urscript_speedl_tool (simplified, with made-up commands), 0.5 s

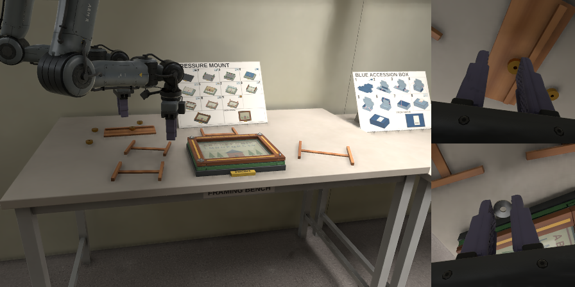R -136 387 1044, 0 100 0, 3 0 100, 21. L -361 388 1291, 0 100 0, -45 0 89, 34. Base. Camera 485, 1 37 93, 100 -3 0

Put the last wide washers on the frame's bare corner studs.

right: speedl(in_tool([-0.227, -0.020, 0.001, 0.00, 0.01, -1.32]), a=5)
right: rq_move(224)
left: speedl(in_tool([0.000, 0.000, 0.000, 0.00, 0.00, 0.00]), a=5)
left: rq_move(164)
set_base([0.000, 0.000, 0.000])
